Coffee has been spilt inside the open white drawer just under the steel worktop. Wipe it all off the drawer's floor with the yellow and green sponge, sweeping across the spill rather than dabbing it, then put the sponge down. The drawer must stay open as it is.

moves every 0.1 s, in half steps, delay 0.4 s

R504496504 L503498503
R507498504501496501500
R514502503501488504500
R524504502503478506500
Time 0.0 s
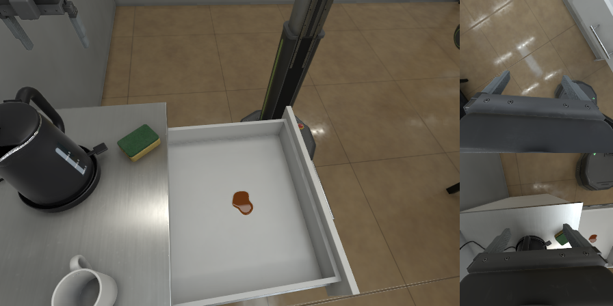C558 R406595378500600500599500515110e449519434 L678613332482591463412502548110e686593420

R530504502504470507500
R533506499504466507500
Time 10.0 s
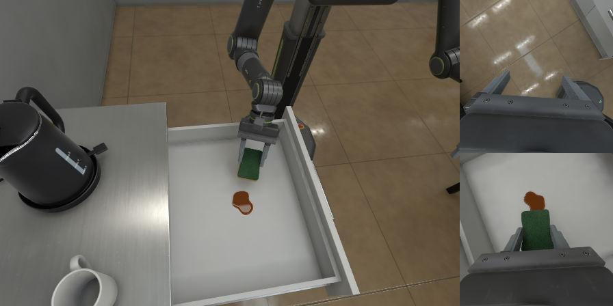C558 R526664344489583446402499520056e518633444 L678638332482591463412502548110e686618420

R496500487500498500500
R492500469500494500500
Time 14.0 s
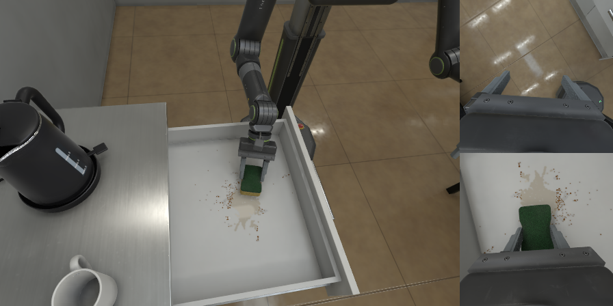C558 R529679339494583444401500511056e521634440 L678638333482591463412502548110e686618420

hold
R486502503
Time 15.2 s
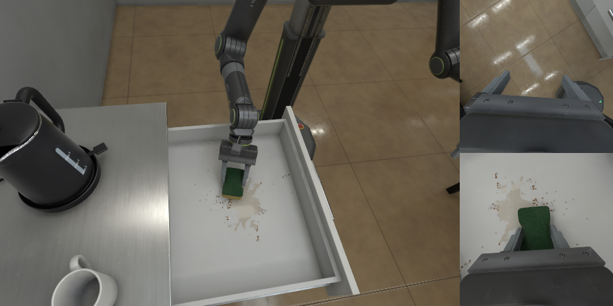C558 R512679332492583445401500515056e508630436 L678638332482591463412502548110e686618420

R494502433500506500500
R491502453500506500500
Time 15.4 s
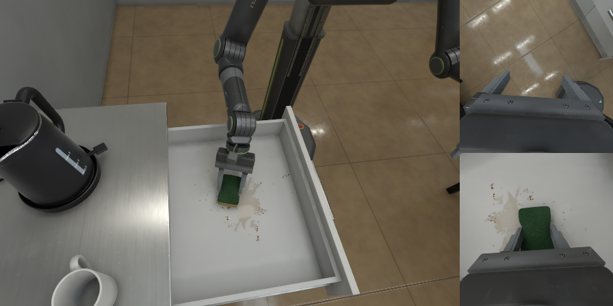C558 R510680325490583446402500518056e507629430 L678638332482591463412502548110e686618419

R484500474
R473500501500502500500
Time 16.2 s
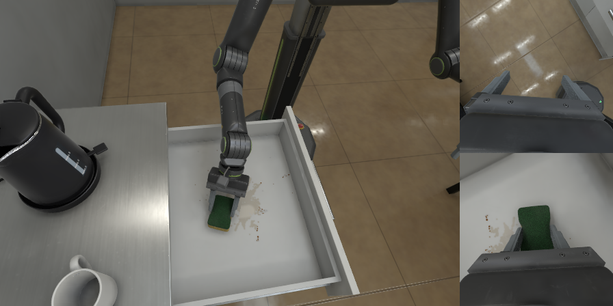C558 R503679311487583446403500524056e507624412 L679638332482591463412502548110e686618420

R467504581518500496500
R467504581523500495500
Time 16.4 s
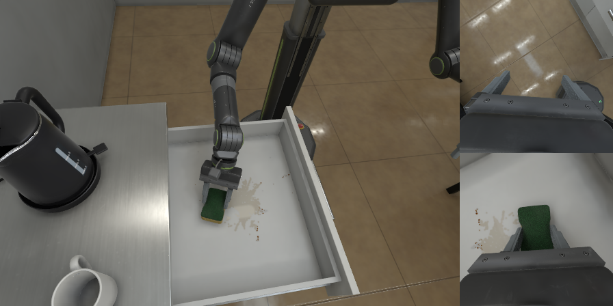C558 R498679317487584448403500524056e502624417 L678638332482591463412502548110e686618420

R464504581526504495500
R466504580530506494500
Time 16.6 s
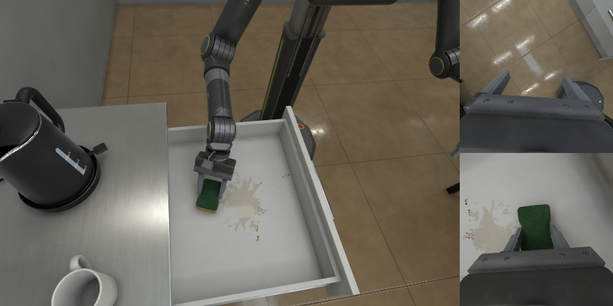C558 R495679325488587453403500525056e497623422 L678638332482591463412502548110e686618420

R471504580531510492500
R491504578531514489500
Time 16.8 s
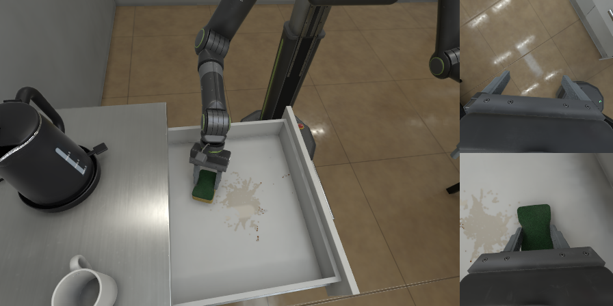C558 R492680331489590457403500525056e492622428 L678638332482591463412502548110e686618420

R515504574530520491500
R538502560523526492500
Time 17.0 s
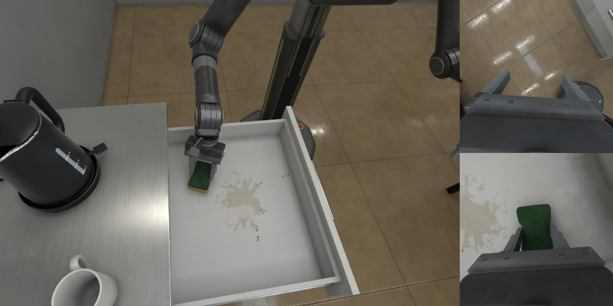C558 R487680341491594468404500526056e488620431 L678638332482591463412502548110e686618420

R556502544516530493500
R567502527511534495500
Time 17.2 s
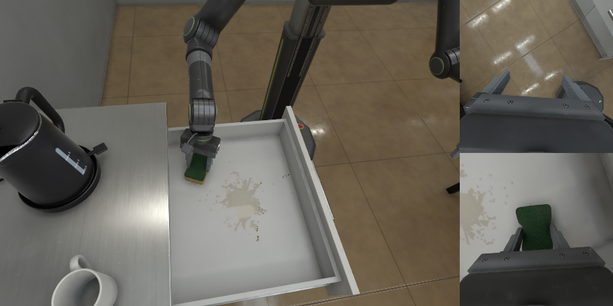C558 R485680349493597478405500530056e484617433 L678638332482591463412502548110e686618420

R575502514507538496500
R578502509504538499500
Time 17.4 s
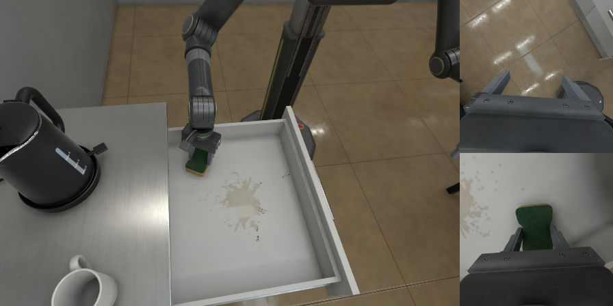C558 R486680354495599486407500536056e483616434 L678638332482591463412502548110e686618420

R578502506503536497500
R578502506503538497500
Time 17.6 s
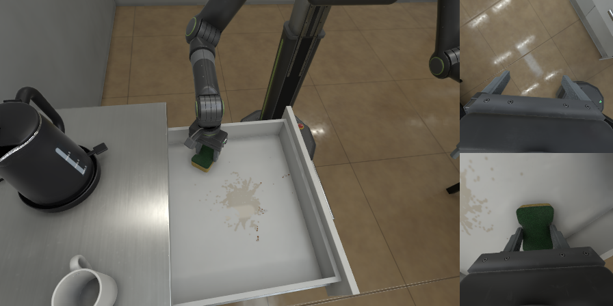C558 R493680359496600493413500549056e485618435 L678638332482591463412502548110e686618420

R578502506503538497500
R578502506501538496500
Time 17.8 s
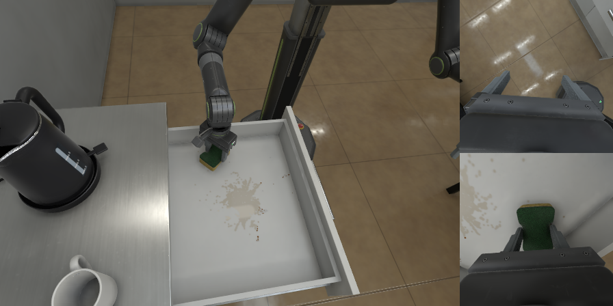C558 R501680360496600495421500561056e490622435 L678638332482591463412502548110e686618420

R578502506501538496500
R578504506503538497500
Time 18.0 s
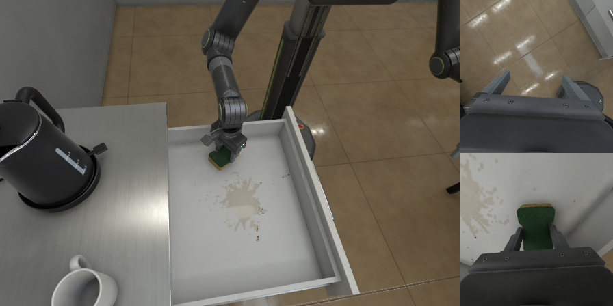C558 R509680360496600497430500571056e497626434 L678638332482591463412502548110e686618420

R576504504501538496500
R575502506502536496500
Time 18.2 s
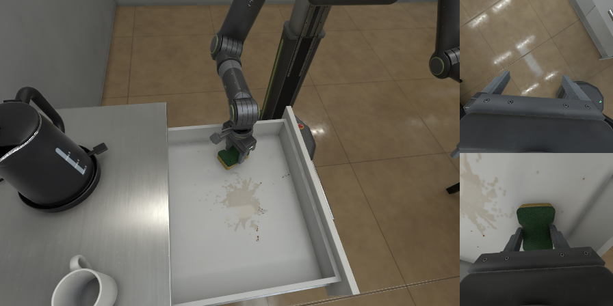C558 R517680360496600498441499580056e504629433 L678638332482591463412502548110e686618420

R572502506502536496500
R559502507502530496500
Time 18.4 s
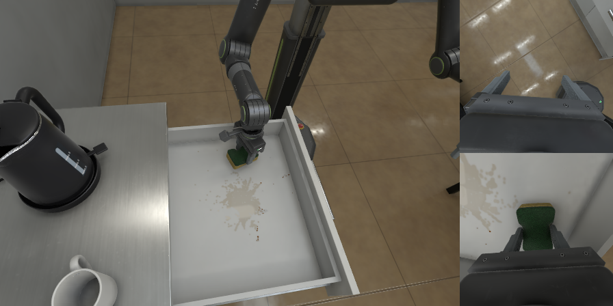C558 R525680360497600499453500588056e511631433 L678638332482591463412502548110e686618420

R541502505500520497500
R523502503
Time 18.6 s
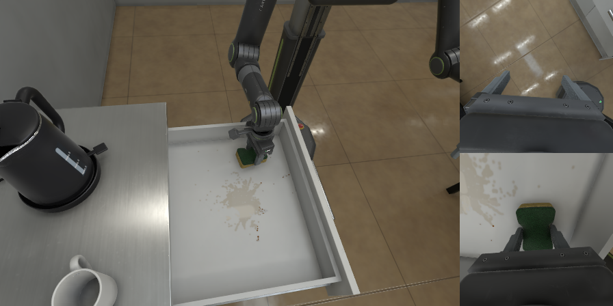C558 R533681360498600499466500594056e519633432 L678638332482591463412502548110e686618420

R508502503501504499500
hold
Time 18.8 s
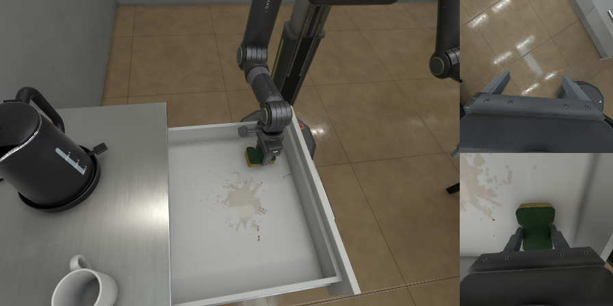C558 R540681360499600500478500597056e526634432 L678638332482591463412502548110e686618420

hold
hold
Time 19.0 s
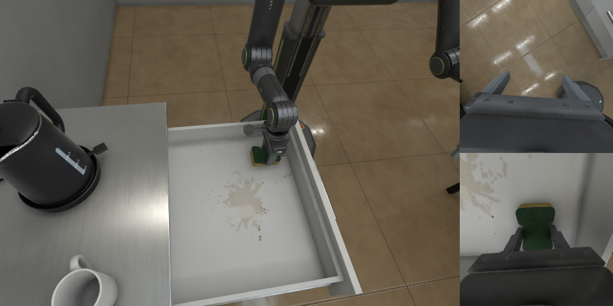C558 R543681360499600500483500599056e531634432 L679638332482591463412502548110e686618420

R501502504
hold
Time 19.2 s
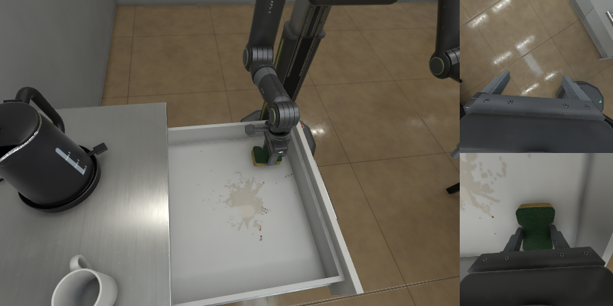C558 R544681360499600501484499599056e532634432 L678638332482591463412502548110e686618420

hold
hold
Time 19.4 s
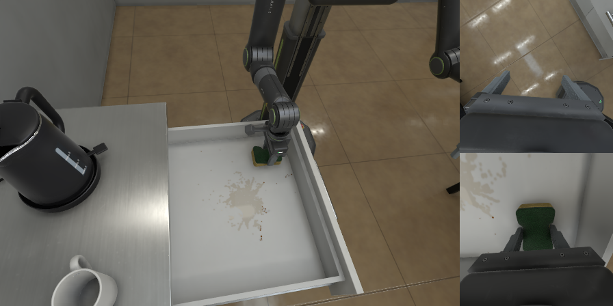C558 R544681360499600501484499599056e532634432 L678638332482591463412502548110e686618420

hold
hold
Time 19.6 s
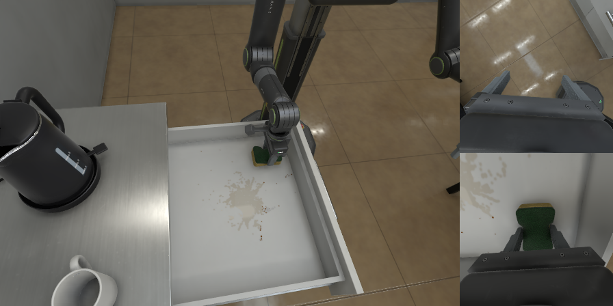C558 R544681360499600501484499599056e532634432 L678638332482591463412502548110e686618420

R511502497
R526502489
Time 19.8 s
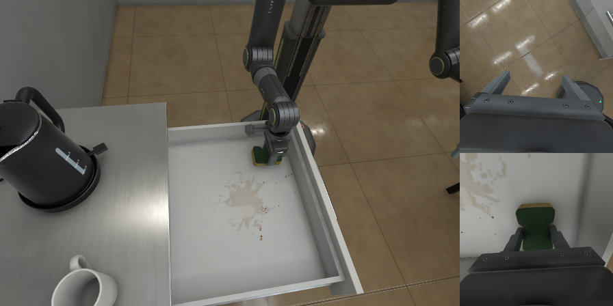C558 R544681360499600501484499599056e532634432 L678638332482591463412502548110e686618420

R539502480
R543500473
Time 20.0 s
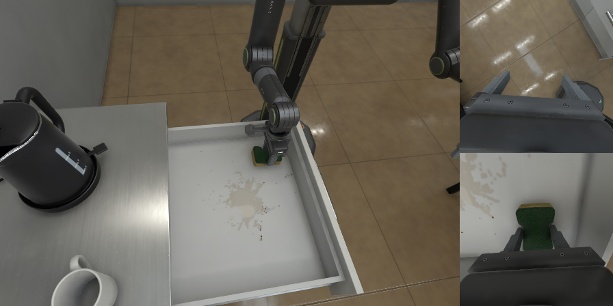C558 R544681360499600501484499599056e532634432 L678638332482591463412502548110e686618420

R538500461499500499500
R525502451
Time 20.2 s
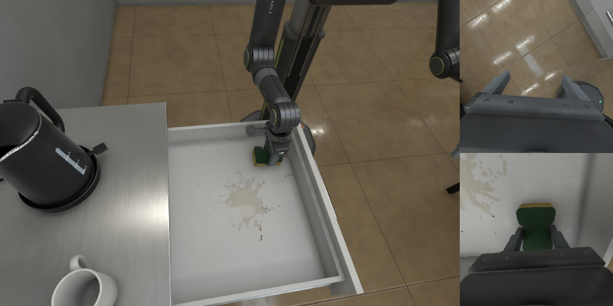C558 R545681360499600501484499599056e532634431 L678638332482591463412502548110e686618420

R515502447
R510502444
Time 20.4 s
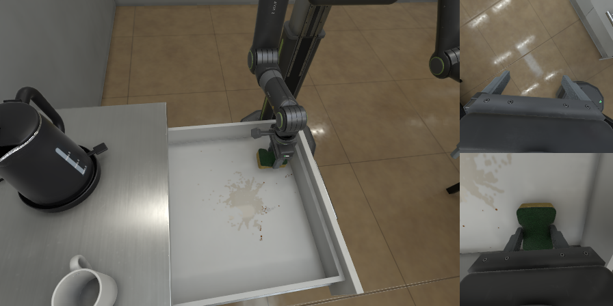C558 R549681357499600501484499599056e536634429 L678638332482591463412502548110e686618420

R508502442
R508502442
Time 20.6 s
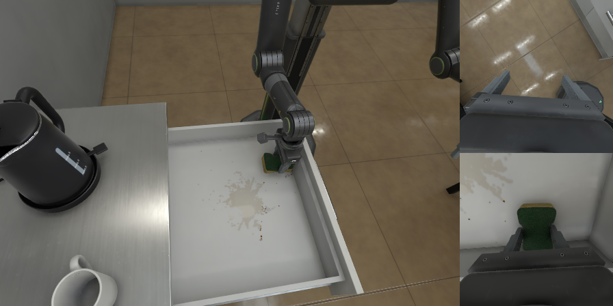C558 R553681352499600501484499599056e539633425 L679638332482591463412502548110e686618420

R508502448
R505500453
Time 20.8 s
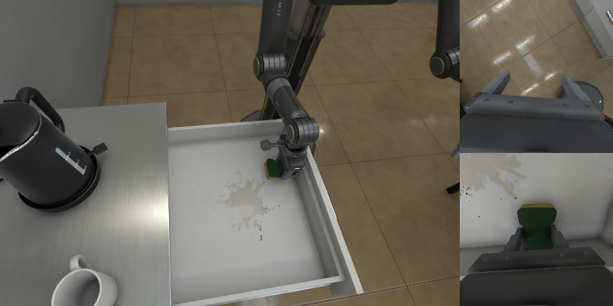C558 R555681346499600501484499599056e539632419 L679638332482591463412502548110e686618420

R494500467497496500500
R480502485499492501500
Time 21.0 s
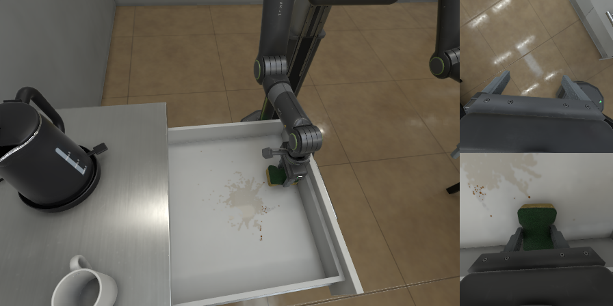C558 R555681340499600501484499599056e540630412 L679638332482591463412502548110e686618420

R463504505498488504500
R449504519497486506500
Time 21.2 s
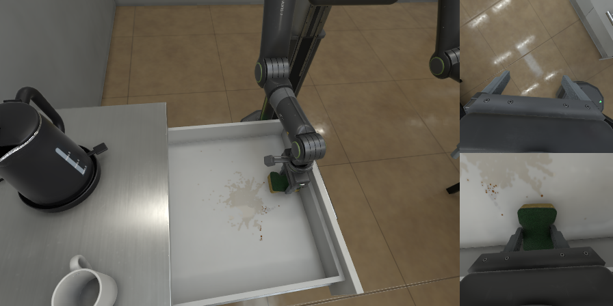C558 R556681334499600501484499599056e540627406 L679638332482591463412502548110e686618420

R447504520497484506500
R457504510498482507500
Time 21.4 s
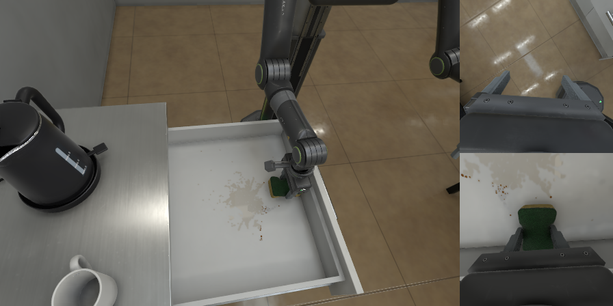C558 R556680331499600501482499598056e539626402 L679638332482591463412502548110e686618420

R472504488498476510500
R481502468497470511500
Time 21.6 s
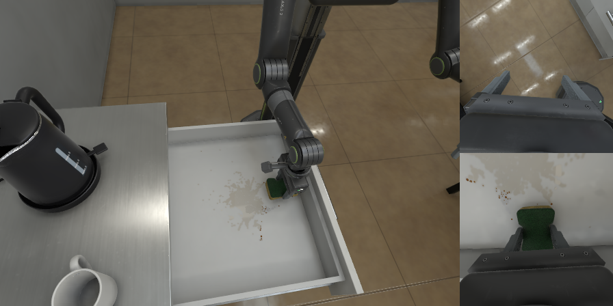C558 R553680331498600500479499598056e538626402 L679638332482591463412502548110e686618420

R488500453495468513500
R493502449493466513500
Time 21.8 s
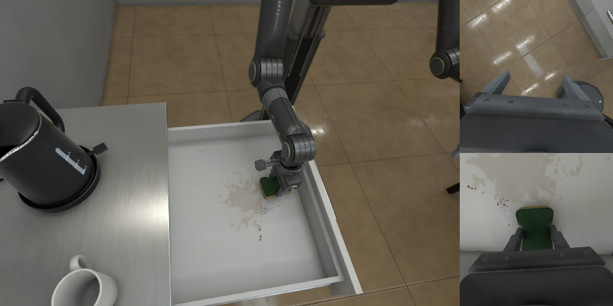C558 R547680333495600498471500596056e535627405 L679638332482591463412502548110e686618420

R495500446491464511500
R494500448491464511500
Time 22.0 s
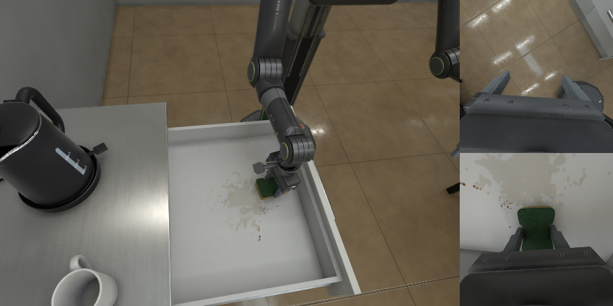C558 R545680331492600497462500592056e534627405 L678638333482591463412502548110e686618420

R488500445490466510500
R481500443491466508500
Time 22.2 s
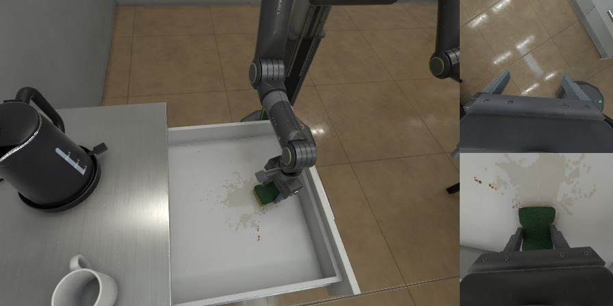C558 R544680325488599494451499587056e535625401 L678638332482591463412502548110e686618420

R477500442490464507500
R477500442490464507500
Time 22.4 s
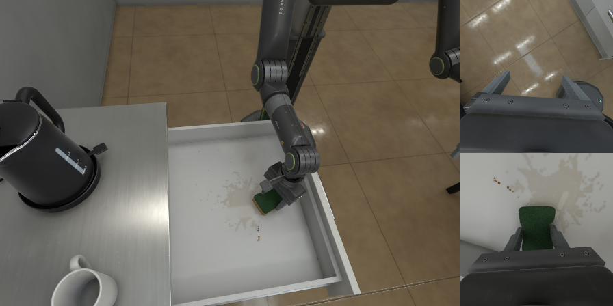C558 R543680319485598490440499580056e536623397 L679638332482591463412502548110e686618420

R478500449490468507500
R480500459490472504500
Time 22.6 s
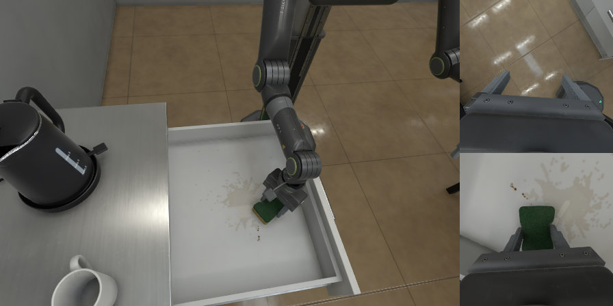C558 R542680313483597484430499571056e536621394 L679638332482591463412502548110e686618420

R481500480491478503500
R477502502494484503500
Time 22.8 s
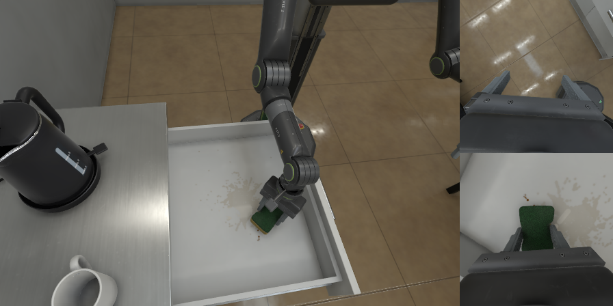C558 R540680306483596479421499561056e536619390 L679638332482591463412502548110e686618420

R474502533499490501500
R466502557500492500500
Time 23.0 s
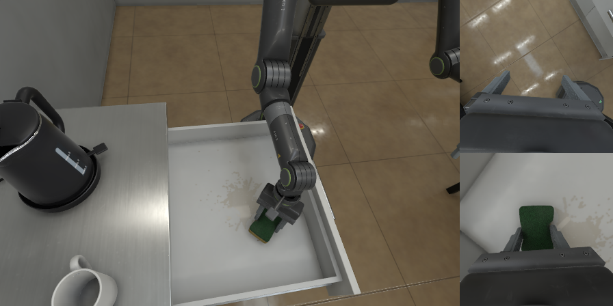C558 R538680301483595474415499552056e535616387 L679638332482591463412502548110e686618420

R463504571501494499500
R462504578501494499500
